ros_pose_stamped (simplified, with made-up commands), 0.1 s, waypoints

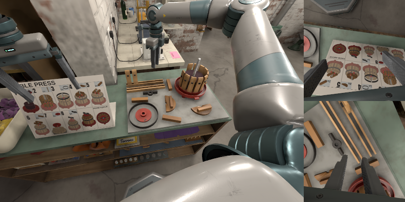R 691 -333 211, -1 0 -100, 57 -82 0, 33. L 520 143 334, 0 0 -100, 0 100 0, 128. Base. Camera 125 -35 609, 58 -28 -76, -44 -90 0
right_pose: {position: {x: 0.6907, y: -0.3332, z: 0.2108}, orientation: {x: -0.955, y: -0.296, z: 0.003, w: 0.001}}
right_gripper: {position: 0.0328}
left_pose: {position: {x: 0.5196, y: 0.1433, z: 0.3344}, orientation: {x: 0.000, y: -1.000, z: -0.001, w: 0.001}}
left_gripper: {position: 0.1280}
base: {forward: 0.0000, left: 0.0000, turn_left: 0.000}

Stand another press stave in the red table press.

right_pose: {position: {x: 0.7165, y: -0.2969, z: 0.2046}, orientation: {x: -0.918, y: -0.397, z: 0.002, w: 0.001}}
left_pose: {position: {x: 0.5196, y: 0.1429, z: 0.3344}, orientation: {x: 0.000, y: -1.000, z: 0.000, w: 0.001}}
base: {forward: 0.0000, left: 0.0002, turn_left: 0.000}
